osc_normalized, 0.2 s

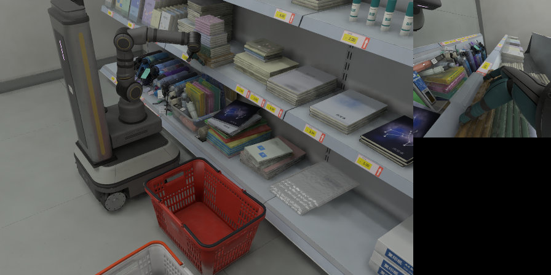R 417 -78 621, 57 2 -82, -2 100 1, 61, tips 16 -11 103, 14 89 104, 5 37 63. Base. Camera -602 -1592 1378, 48 68 -56, 82 -58 0

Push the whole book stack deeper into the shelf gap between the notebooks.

[0.072, 0.001, -0.002, 0.000, 0.000, 0.000, -0.50, -0.009, 0.001, 0.001, -0.008, -0.004, 0.000, 0.000, 0.000, 0.000, 0.000, 0.000, 0.000]
